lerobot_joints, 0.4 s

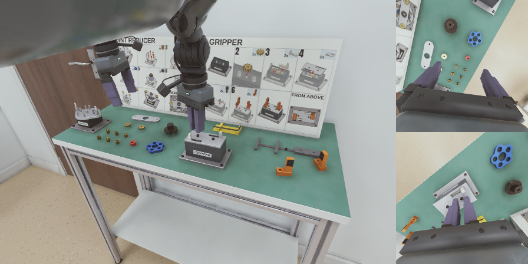R joints 94 -10 -132 77 -49 12 -156, 459 49 101, 1 0 -100, 40 92 0, 14. L joints 90 57 -109 105 -64 -2 -119, 458 291 170, 4 -13 -99, -97 -24 -1, 94. Torso joints 575. Base. Camera -35 -183 415, 77 36 -52, 39 -92 -5
{"right_j1.pos": 94.3, "right_j2.pos": -10.0, "right_j3.pos": -131.9, "right_j4.pos": 77.2, "right_j5.pos": -48.7, "right_j6.pos": 12.4, "right_j7.pos": -156.1, "right_grip.pos": 15, "left_j1.pos": 90.0, "left_j2.pos": 56.6, "left_j3.pos": -109.3, "left_j4.pos": 105.4, "left_j5.pos": -64.3, "left_j6.pos": -1.9, "left_j7.pos": -118.7, "left_grip.pos": 100, "t1.pos": 574.7, "forward.pos": 0.0, "left.pos": 0.0, "turn_left.pos": 0.0}

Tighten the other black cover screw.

{"right_j1.pos": 93.6, "right_j2.pos": -12.3, "right_j3.pos": -136.5, "right_j4.pos": 75.6, "right_j5.pos": -44.1, "right_j6.pos": 13.6, "right_j7.pos": -169.2, "right_grip.pos": 15, "left_j1.pos": 89.9, "left_j2.pos": 56.6, "left_j3.pos": -109.3, "left_j4.pos": 105.3, "left_j5.pos": -64.2, "left_j6.pos": -1.9, "left_j7.pos": -118.7, "left_grip.pos": 100, "t1.pos": 574.9, "forward.pos": 0.0, "left.pos": 0.0, "turn_left.pos": 0.0}
